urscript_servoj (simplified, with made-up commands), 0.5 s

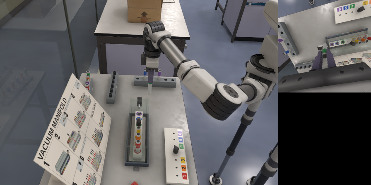R joints -51 106 72 107 69 101 119, 683 -42 230, 0 -1 -100, -1 100 -1, 15. Torso joints 578. Base. Camera 724 775 827, 1 -77 -64, -100 -3 3
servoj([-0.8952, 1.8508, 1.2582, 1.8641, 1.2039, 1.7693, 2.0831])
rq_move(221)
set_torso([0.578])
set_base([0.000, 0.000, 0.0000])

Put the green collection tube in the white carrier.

servoj([-1.0371, 1.8005, 1.3365, 1.7628, 1.2970, 1.7469, 2.3558])
rq_move(255)
set_torso([0.577])
set_base([0.000, 0.000, -0.0001])
